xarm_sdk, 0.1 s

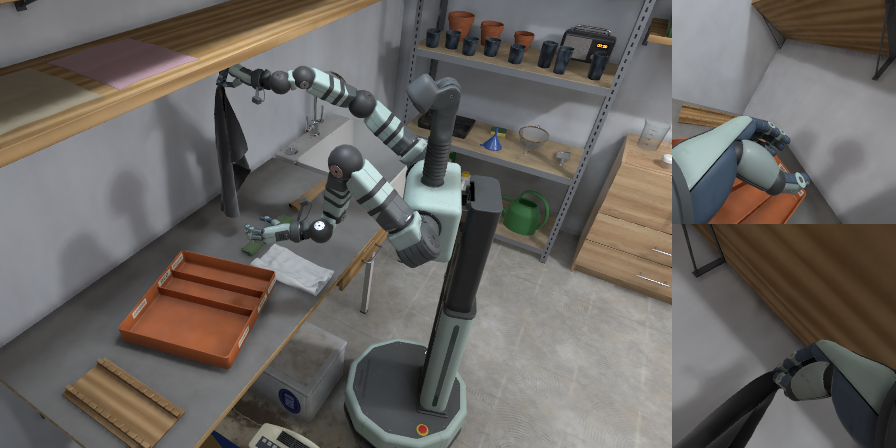R 753 -158 1442, 78 -8 -62, 61 -7 79, 0, tips 15 44 100, 18 48 105, 4 43 104, -10 41 103. L 554 161 1160, 86 -49 -12, -49 -87 1, 44, tips 12 -11 105, 18 -68 105, 4 -68 106, -11 -68 102. Base. Camera 126 1196 2039, 14 -77 -62, -98 -20 3
right.set_servo_cartesian([753.5, -158.4, 1442.2, 128.1, -0.1, 83.8])
right.set_gripper_position(0)
right.move_thumb(14.6, 44.0, 100.2)
right.move_index(18.3, 48.5, 105.5)
right.move_middle(4.2, 42.9, 103.7)
right.move_ring(-10.1, 41.2, 102.6)
left.set_servo_cartesian([553.7, 160.8, 1160.5, 177.3, -82.9, -27.0])
left.set_gripper_position(468)
left.move_thumb(12.0, -10.8, 104.6)
left.move_index(17.7, -67.6, 105.4)
left.move_middle(3.8, -67.8, 105.7)
left.move_ring(-11.0, -68.4, 101.9)
base.move(0.0, 0.0, 0.0)

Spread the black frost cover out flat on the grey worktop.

right.set_servo_cartesian([756.8, -150.0, 1443.1, 128.3, -0.2, 84.2])
right.move_thumb(17.4, 66.3, 85.2)
right.move_index(16.6, 27.0, 95.0)
right.move_middle(3.9, 36.8, 99.3)
right.move_ring(-10.1, 41.1, 102.6)
left.set_servo_cartesian([553.6, 160.5, 1160.6, 177.7, -82.9, -27.4])
left.set_gripper_position(469)
left.move_thumb(12.2, -11.3, 104.5)
left.move_index(17.7, -67.8, 105.4)
left.move_middle(3.8, -68.0, 105.7)
left.move_ring(-11.0, -67.8, 102.0)
base.move(-0.8, -0.9, -0.6)
